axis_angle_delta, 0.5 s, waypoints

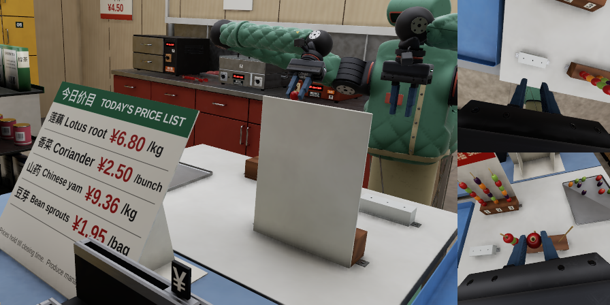R 656 -260 284, 70 -5 -71, -8 -100 0, 29. L 744 58 290, 0 0 -100, -16 -99 0, 28. Base. Camera 1923 207 476, -84 -46 -28, -49 87 5

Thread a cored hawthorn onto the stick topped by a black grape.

right position: 2.7 -0.4 -0.8; gripper: 2.5
left position: 0.1 0.0 0.0
base: 0.0 0.0 0.0
